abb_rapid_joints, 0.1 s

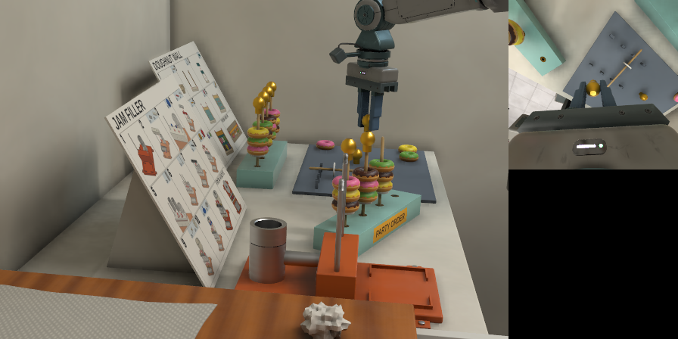R joints -52 53 -84 107 55 75 105, 533 -18 155, 1 -1 -100, 45 -89 1, 25. Torso joints 520. Base. Camera 923 1522 485, -9 -96 -27, -100 9 2
MoveAbsJ [-52.1,53.0,-83.9,106.6,55.1,74.8,105.1], vmax, fine, tool0;
g_MoveTo 25.1;
Set_torso [520.1];
Set_base [0.0,0.0,0.0];

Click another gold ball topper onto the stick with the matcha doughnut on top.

MoveAbsJ [-58.9,52.7,-87.4,105.2,53.9,78.3,116.2], vmax, fine, tool0;
g_MoveTo 0.0;
Set_base [-0.2,0.0,0.0];
